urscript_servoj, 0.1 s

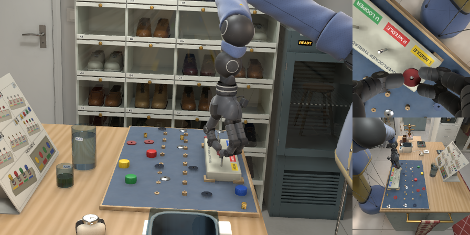R joints 118 25 -111 134 -67 13 68, 518 -43 86, 0 0 -100, -63 78 0, 21, tips 0 -23 159, 15 21 160, -15 21 160. Torso joints 638. Camera 563 1376 610, 6 -96 -29, -100 -8 4
servoj([2.0647, 0.4341, -1.9307, 2.3405, -1.1691, 0.2266, 1.1908])
rq_move(219)
set_thumb([0.000, -0.023, 0.159])
set_index([0.015, 0.021, 0.160])
set_middle([-0.015, 0.021, 0.160])
set_torso([0.638])

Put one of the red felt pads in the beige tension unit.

servoj([2.0607, 0.4329, -1.9325, 2.3402, -1.1686, 0.2207, 1.1909])
rq_move(244)
set_thumb([0.000, -0.020, 0.157])
set_index([0.015, 0.018, 0.159])
set_middle([-0.015, 0.018, 0.159])
